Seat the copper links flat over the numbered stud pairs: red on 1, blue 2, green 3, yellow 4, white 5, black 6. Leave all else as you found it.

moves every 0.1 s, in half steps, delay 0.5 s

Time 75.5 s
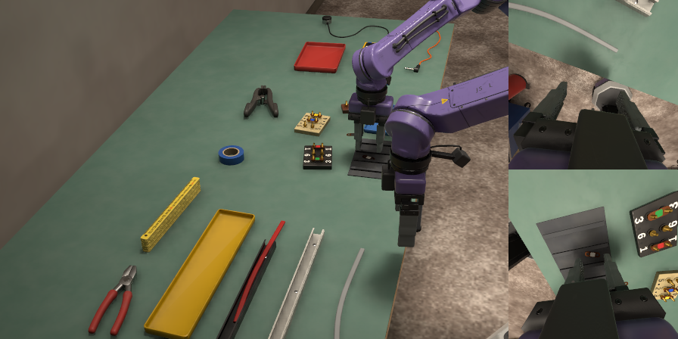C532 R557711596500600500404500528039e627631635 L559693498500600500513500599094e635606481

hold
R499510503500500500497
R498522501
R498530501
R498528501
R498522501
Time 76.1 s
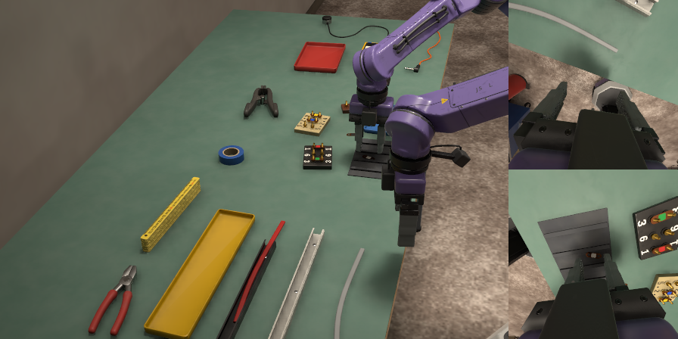C532 R558711596500600500404500527039e627631635 L559693498500600500513500599094e635606481

R500514500
R500508500
R500504500500500500497
R500504500500492500500
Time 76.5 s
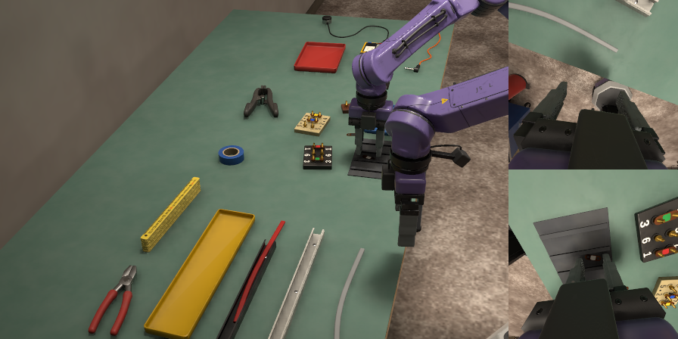C532 R557715596500600500404500527036e627633635 L559693498500600500513500599094e635606481

R500504500500486500497
R500504500500484500500
R502504499500488500497
R503504501500492500500
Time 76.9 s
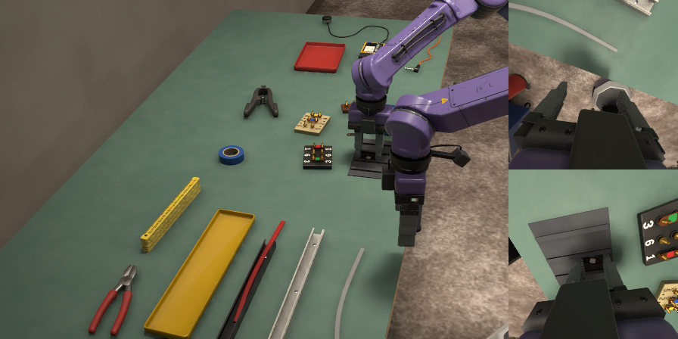C532 R557717596500600500404500527033e626634635 L559693498500600500513500599094e635606481

R503504501500496500497
R503504501500496500500
R500504500500496500497
R500504500500494500500
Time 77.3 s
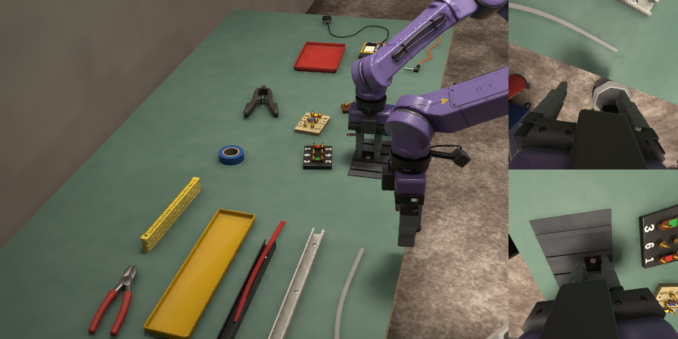C532 R557717596500600500402500521027e626634635 L559693498500600500513500599094e635606481

R498504501500496500497
hold
R498504501500498500497
hold
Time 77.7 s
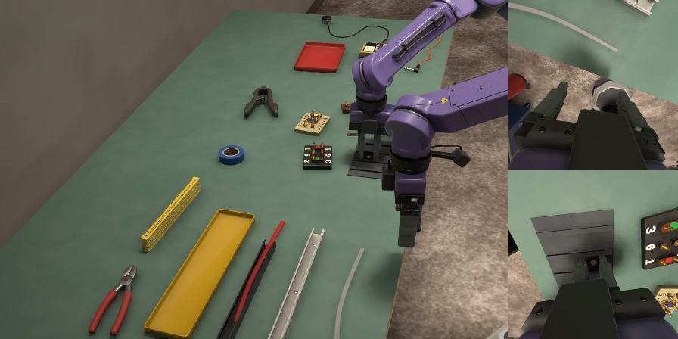C532 R557717596500600500402500518021e626634636 L559693498500600500513500599094e635606481

hold
hold
R498504501500500500495
hold
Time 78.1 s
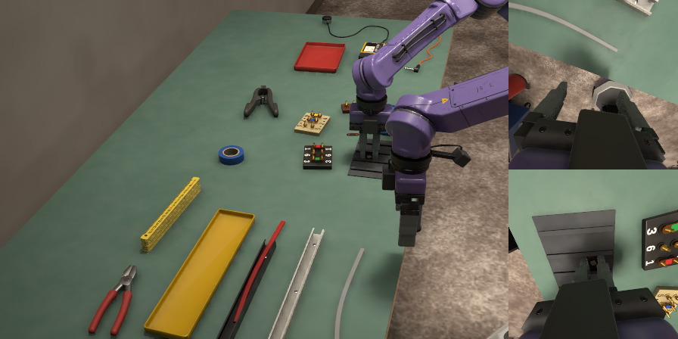C532 R557717596500600500401500517015e626634636 L559693498500600500513500599094e635606481

hold
hold
R500502500494500501500
R500502500483500502500
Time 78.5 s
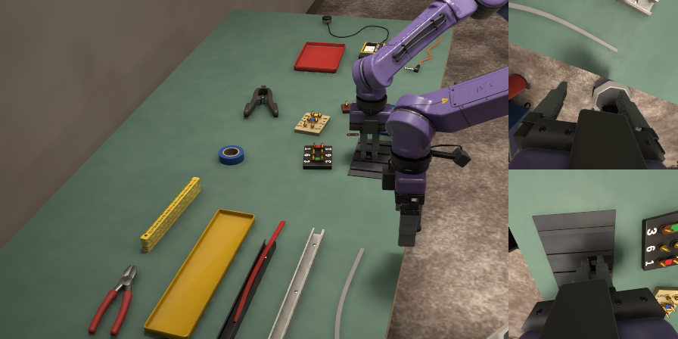C532 R557717596500600500401500516012e626635636 L559693498500600500513500599094e635606481

R498500501469500505500
R499498503456500507500
R499498503450500508500e520522598
R500498504447500510500
R500496504455500508500
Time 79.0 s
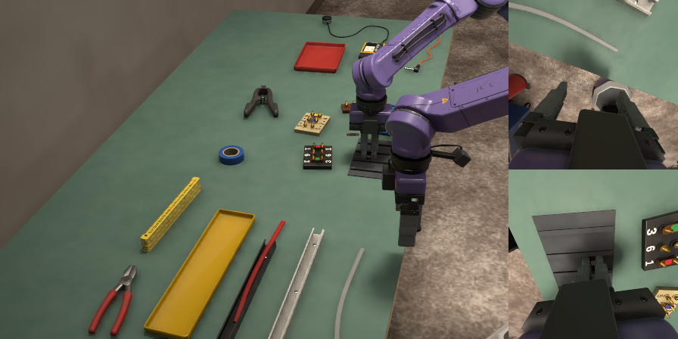C532 R557717596500600499401500516012e626634637 L559693498500600500513500599094e635606481

hold
R501496502
R500492500496500500500
R500488500
